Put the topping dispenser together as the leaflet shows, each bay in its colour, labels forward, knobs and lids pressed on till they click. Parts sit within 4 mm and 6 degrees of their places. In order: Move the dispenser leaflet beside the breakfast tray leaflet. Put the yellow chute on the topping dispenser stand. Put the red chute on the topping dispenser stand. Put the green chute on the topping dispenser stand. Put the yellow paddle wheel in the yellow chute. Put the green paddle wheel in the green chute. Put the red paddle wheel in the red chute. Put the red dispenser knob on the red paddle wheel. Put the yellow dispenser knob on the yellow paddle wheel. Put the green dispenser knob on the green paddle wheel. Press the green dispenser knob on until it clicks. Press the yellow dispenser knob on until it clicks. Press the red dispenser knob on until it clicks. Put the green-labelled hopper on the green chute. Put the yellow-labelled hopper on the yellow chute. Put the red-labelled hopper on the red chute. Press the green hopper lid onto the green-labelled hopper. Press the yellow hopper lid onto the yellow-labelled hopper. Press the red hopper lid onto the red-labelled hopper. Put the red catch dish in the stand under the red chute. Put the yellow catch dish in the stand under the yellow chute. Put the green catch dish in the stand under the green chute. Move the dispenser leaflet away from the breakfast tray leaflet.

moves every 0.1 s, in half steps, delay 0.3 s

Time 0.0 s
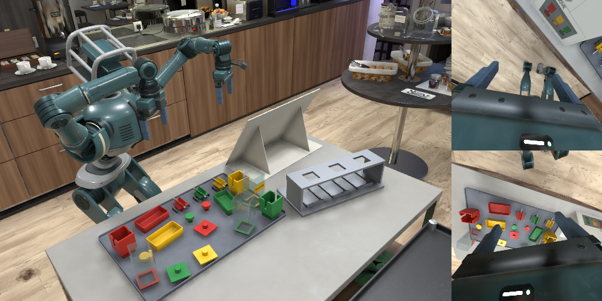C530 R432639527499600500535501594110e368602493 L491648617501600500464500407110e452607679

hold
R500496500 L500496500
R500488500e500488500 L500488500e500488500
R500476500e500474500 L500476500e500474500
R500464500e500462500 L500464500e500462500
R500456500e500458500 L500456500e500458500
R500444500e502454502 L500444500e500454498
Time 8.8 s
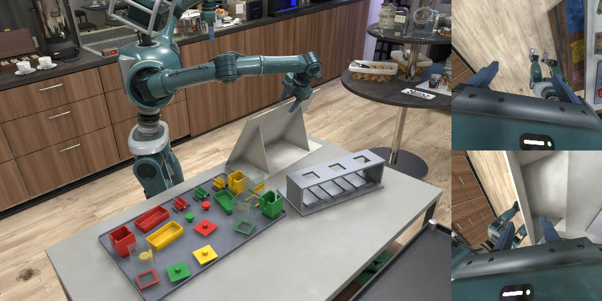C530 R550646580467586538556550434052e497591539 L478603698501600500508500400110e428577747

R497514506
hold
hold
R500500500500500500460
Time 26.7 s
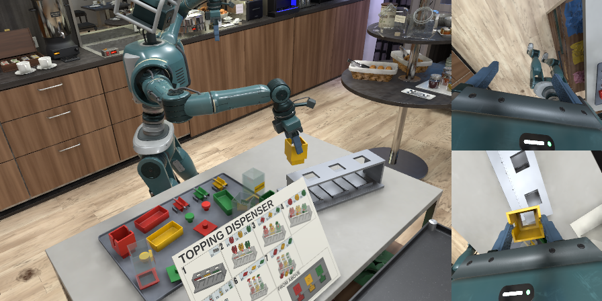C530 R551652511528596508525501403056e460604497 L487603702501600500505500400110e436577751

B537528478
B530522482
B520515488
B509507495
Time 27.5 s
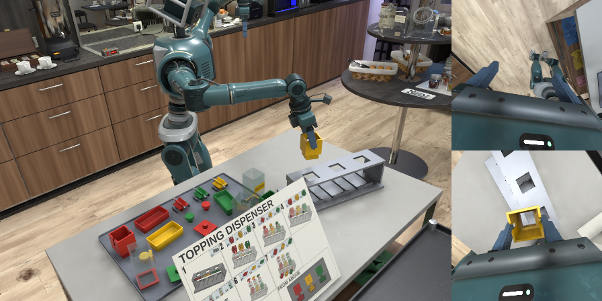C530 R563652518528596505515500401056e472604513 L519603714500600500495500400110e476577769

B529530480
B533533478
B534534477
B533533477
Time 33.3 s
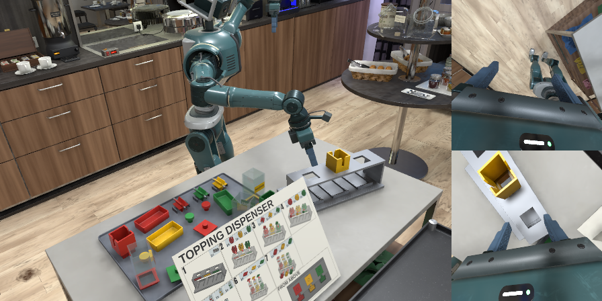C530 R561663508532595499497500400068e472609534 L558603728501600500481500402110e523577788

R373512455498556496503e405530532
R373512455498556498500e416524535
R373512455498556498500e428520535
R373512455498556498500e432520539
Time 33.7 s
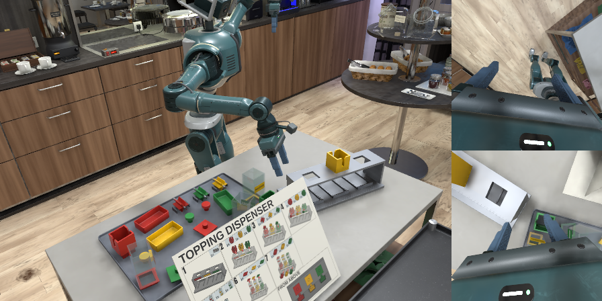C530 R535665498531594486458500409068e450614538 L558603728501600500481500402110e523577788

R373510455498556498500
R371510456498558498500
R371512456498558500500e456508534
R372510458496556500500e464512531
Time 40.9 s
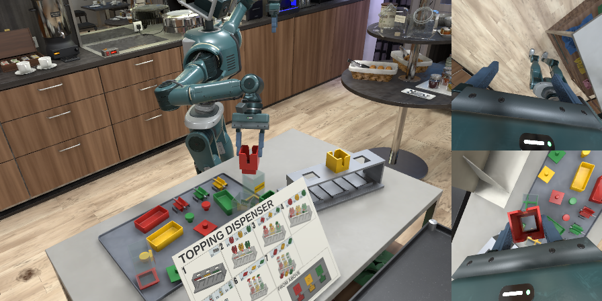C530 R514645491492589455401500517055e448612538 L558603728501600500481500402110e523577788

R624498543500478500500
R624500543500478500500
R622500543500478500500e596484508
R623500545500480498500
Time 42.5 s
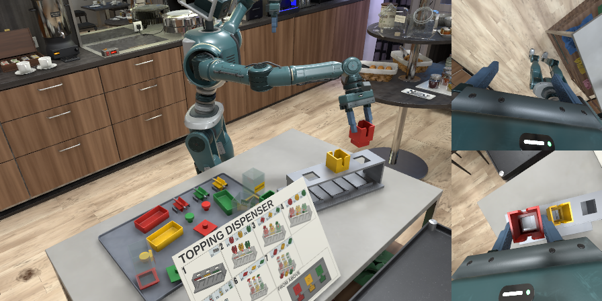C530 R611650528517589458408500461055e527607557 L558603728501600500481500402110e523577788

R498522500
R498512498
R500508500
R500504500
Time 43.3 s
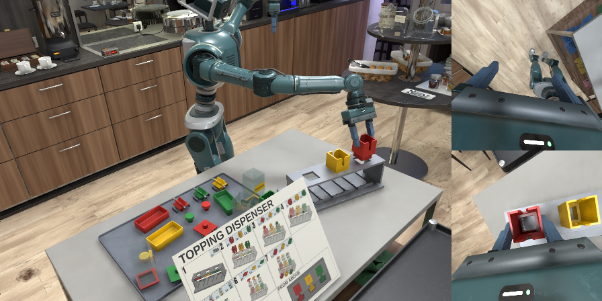C530 R615663529519589459409500459055e529613559 L558603728501600500481500402110e523577788

R498506498498500500500
R498514498496498500500
R498522498
R500524498
R500524500
R500522500
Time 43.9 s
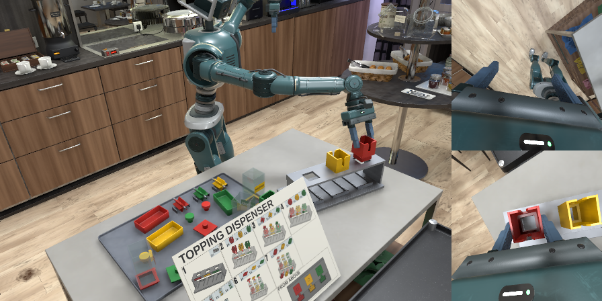C530 R614665529519589458409499459055e529614559 L558603728501600500481500402110e523577788

R500516500
R500508500
R500504502
hold
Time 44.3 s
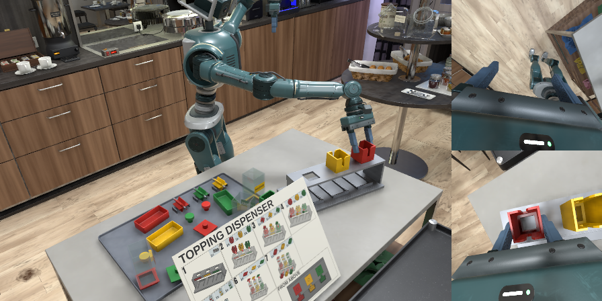C530 R614670529519589457409499458055e529616559 L558603728501600500481500402110e523577788

R500502500
R500502500
R500502500500500500513
hold
hold
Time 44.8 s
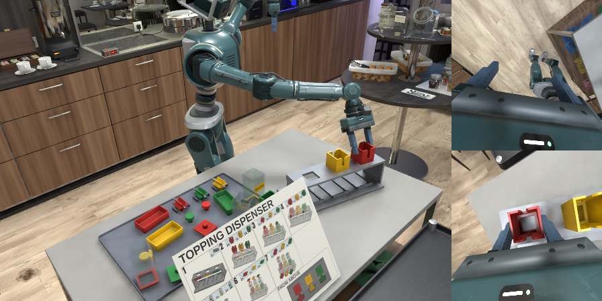C530 R614671529519588457409500459055e529616559 L558603728501600500481500402110e523577788

hold
R500496500
R500476500
R496454499500502502500
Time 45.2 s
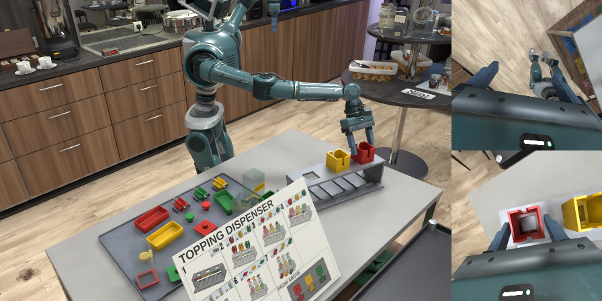C530 R614671529519589458409500459068e529617559 L558603728501600500481500402110e523577788

R485438494502506502500
R470434488504512501500
R440444475506524501500
R413462463508536503500
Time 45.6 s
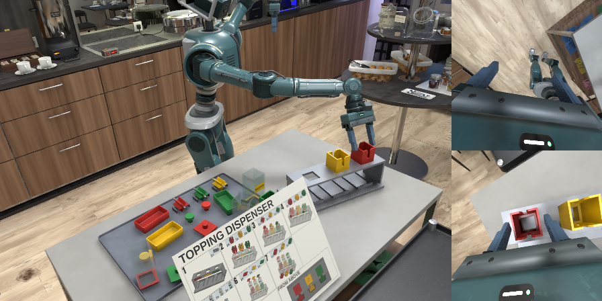C530 R614665528518589457409499459068e529614559 L558603728501600500481500402110e523577788

R391484453512544502500e435484448
R381496450514550502500
R377506449514552500500
R377510449514552500503
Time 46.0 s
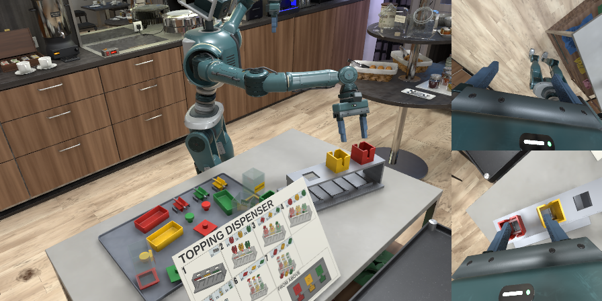C530 R600655523509591459403499478068e522609552 L558603728501600500481500402110e523577788

R377518449514550498500
R379524453514550498500
R381532452514550496500
R385536454513548494500
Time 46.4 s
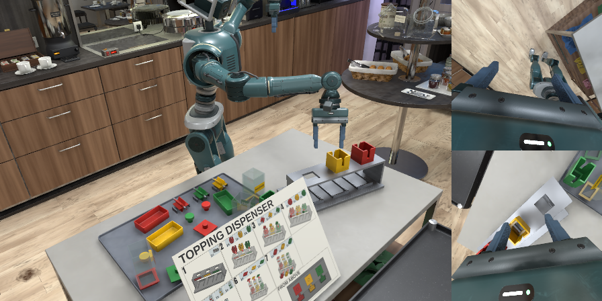C530 R575656512495595468401500514071e505609542 L558603728501600500481500402110e523577788

R387538454511548495500
R392540455511546495500
R404538460509542495500
R419534466507534493500
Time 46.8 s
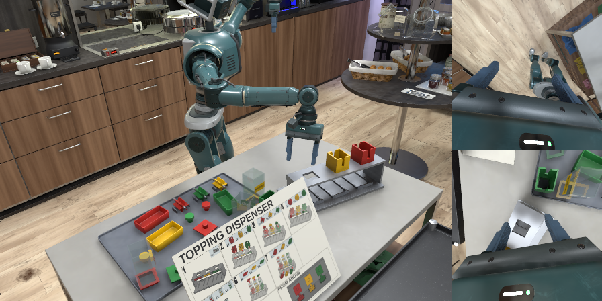C530 R550662502490597480412500547071e487611535 L558603728501600500481500402110e523577788

R445534477503524496500
R466536486502514498500
R487532494502506500500
R496522497
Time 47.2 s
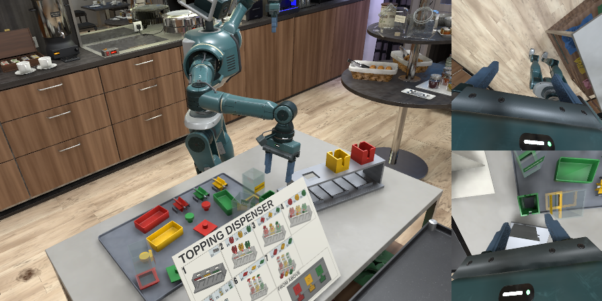C530 R532670493489599489429500570071e472612534 L558603728501600500481500402110e523577788

R500514500
R500508500
hold
R500502500
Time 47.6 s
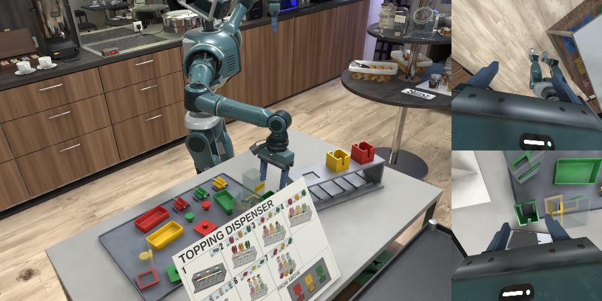C530 R529676492489599491432499573071e470613534 L558603728501600500481500402110e523577788

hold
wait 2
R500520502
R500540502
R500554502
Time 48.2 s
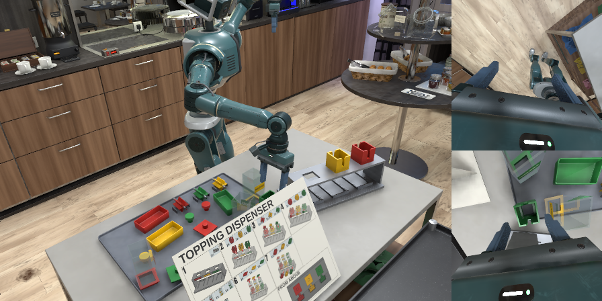C530 R529677492489599491432499573071e470613534 L558603728501600500481500402110e523577788

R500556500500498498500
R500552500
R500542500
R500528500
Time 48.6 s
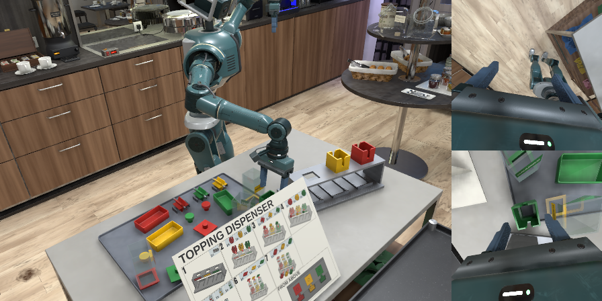C530 R529684493489599491432499573071e471614534 L558603728501600500481500402110e523577788

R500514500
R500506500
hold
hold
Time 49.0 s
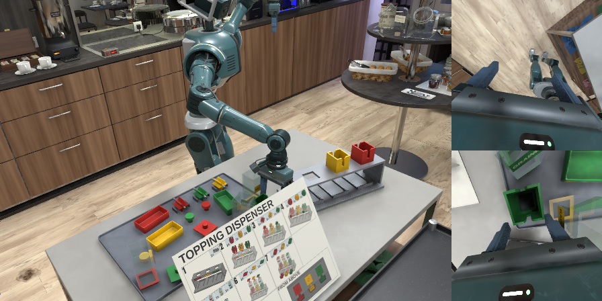C530 R529693493490599491431500573071e472616534 L558603728501600500481500402110e523577788

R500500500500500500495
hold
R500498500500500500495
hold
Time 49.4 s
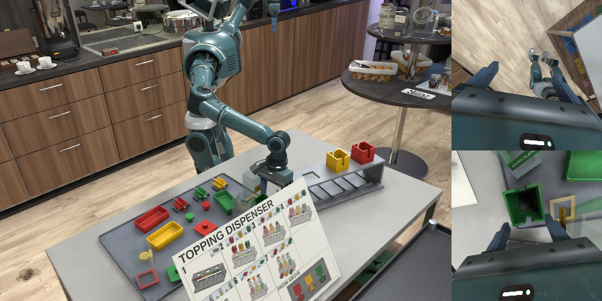C530 R529694493490599491431500573071e473616534 L558603728501600500481500402110e523577788

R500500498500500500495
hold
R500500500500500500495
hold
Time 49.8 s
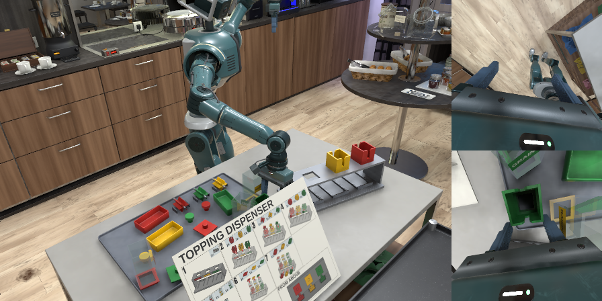C530 R529693493490599491431500573062e473616534 L558603728501600500481500402110e523577788

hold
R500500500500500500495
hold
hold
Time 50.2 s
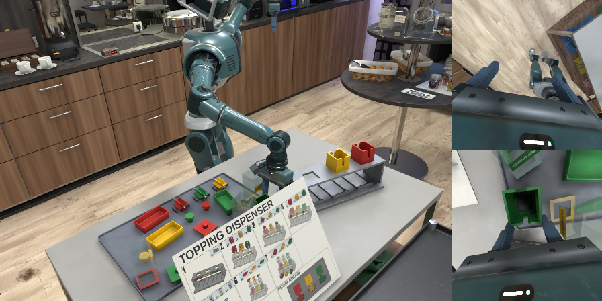C530 R529693493490599491431500573055e473616534 L558603728501600500481500402110e523577788

R500476500
R500452500
R502430502500498500500
R509422505500492500500
R515418508500484502500
R526418513500474502500
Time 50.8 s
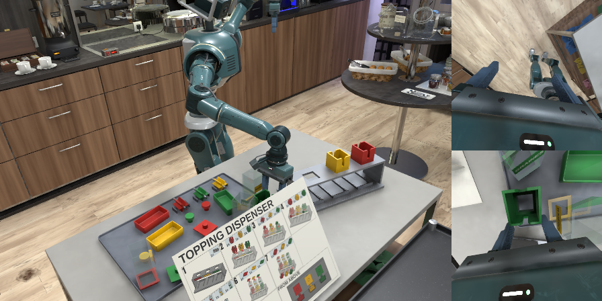C530 R529687493490599491431500572055e471615534 L558603728501600500481500402110e523577788

R545412521500454500500
R562406528500438500500e530484500
R575414533500426500500e542482501 Le500496500
R581430536500418500500
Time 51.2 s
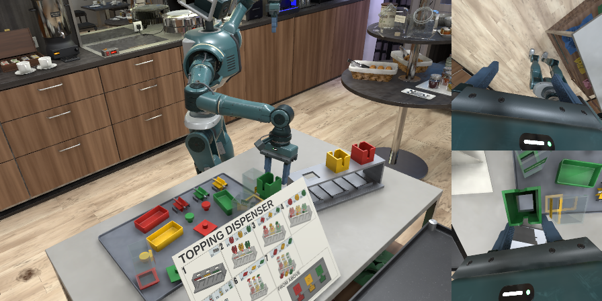C530 R533670494491599489421500562055e470613534 L558603728501600500481500402110e523577788

R581458538500416500500
R579482536500418500500
R571510533500428500500
R560530527500440500500
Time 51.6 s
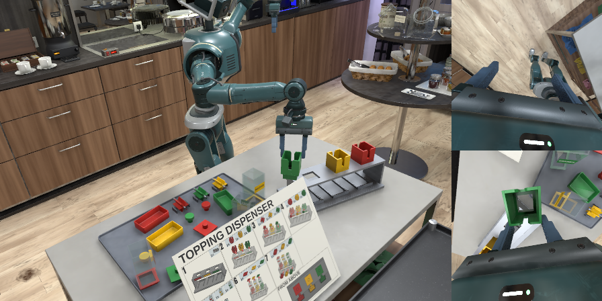C530 R548653502499599486401500511055e478610534 L558603728501600500481500402110e522577788

R536542518500462500500
R517544508500480500500
R504534501
R502522500
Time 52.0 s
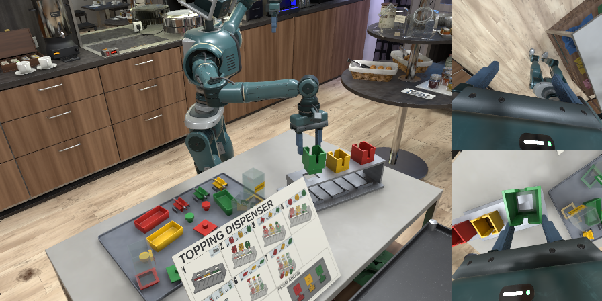C530 R562656508505599487407500464055e487610536 L558603728501600500481500402110e522577788

R500514500
R500508500
R500504500
hold
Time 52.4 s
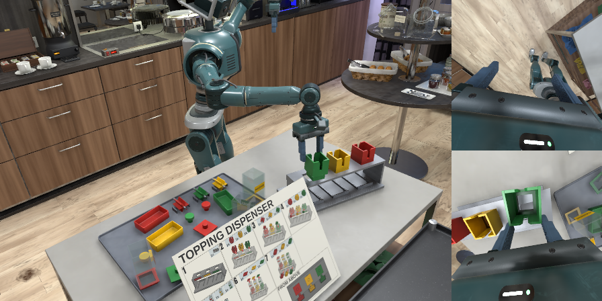C530 R563663509505599488409500459055e488612536 L558603728501600500481500402110e522577788

hold
hold
R498502500489500495500
R498502502479500491500
R498502502472500489500
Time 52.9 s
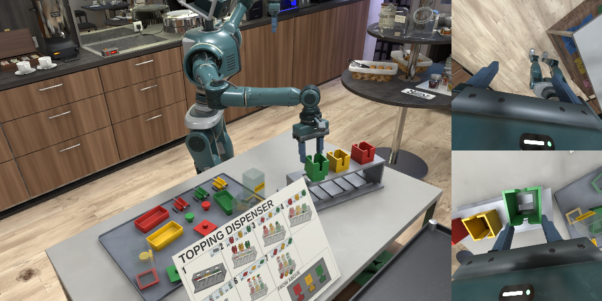C530 R563664509505599488409500459055e488612536 L558603728501600500481500402110e522577788

R498502502472500487500
R498502502472500487500
R499502504472500487500
R499502504474500489500
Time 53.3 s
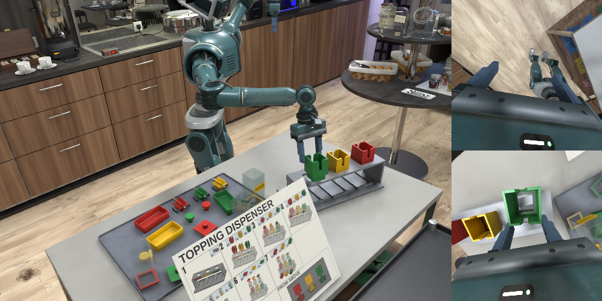C530 R563664509510596476409500459055e483613535 L558603728501600500481500402110e522577788

R499500504479500491500
R500500502487500494500
R500500500492500497500
hold
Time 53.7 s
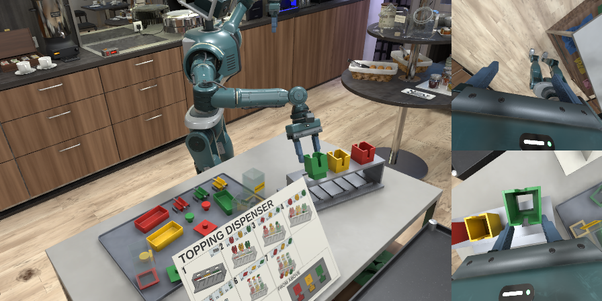C530 R563665510519589458409500460055e477613534 L558603728501600500481500402110e522577788

hold
R498500500498500500500
hold
hold
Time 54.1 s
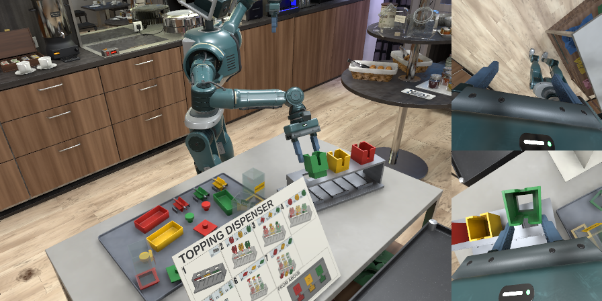C530 R563665510522585451409500460055e476613534 L558603728501600500481500402110e522577788

hold
R499502506502500500500
R496504513506500501500
R494506517506498501500
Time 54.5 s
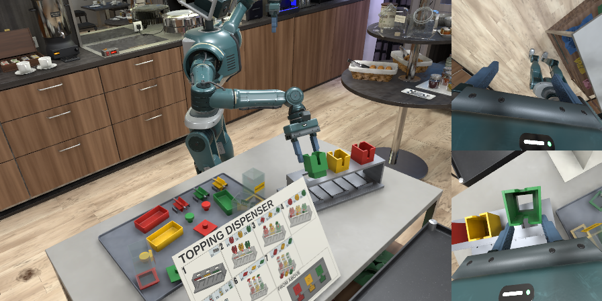C530 R562665510521584451409500459055e476613534 L558603728501600500481500402110e522577788

R494510515506498501500
R495518511
R499524504502500502500
R500526500
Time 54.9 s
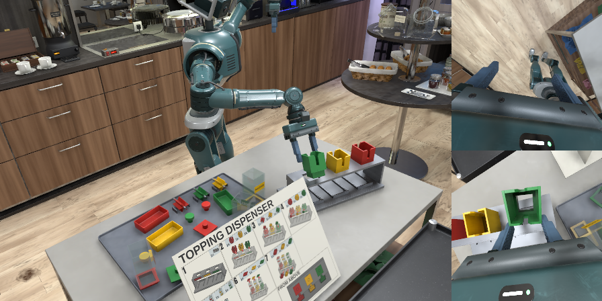C530 R561666513521586454409500459055e475613534 L558603728501600500481500402110e522577788

R500526500
R500522500
R500522498
hold
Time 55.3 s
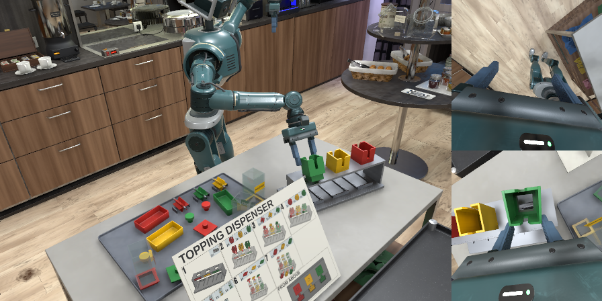C530 R561670514521587455409500459055e475614534 L558603728501600500481500402110e522577788

R503512496502500500495
hold
R498496502500500500495
R500498500500500500495
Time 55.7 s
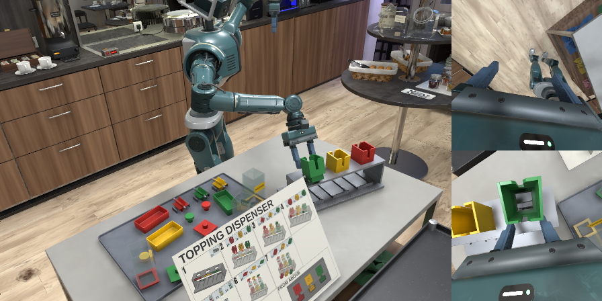C530 R561673513520587455409500459050e475614534 L558603727501600500481500402110e522577788

R502500498500500500495
R500500498500500500495
R500500500500500500495
R500500500500500500495
